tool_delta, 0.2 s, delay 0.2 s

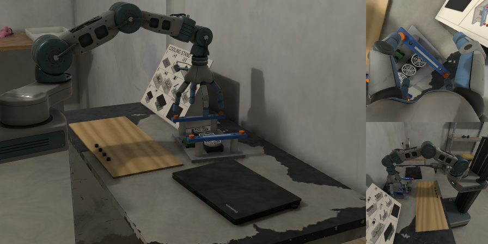R 61 521 1741, -1 100 0, 97 1 26, 156, tips 0 -87 158, 88 0 158, 0 88 157, -87 0 157. Base. Camera 641, 0 32 95, 100 -1 0

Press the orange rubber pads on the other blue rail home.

R501500503500500500501t500500500i500500500m500500500r500500500 B500500500
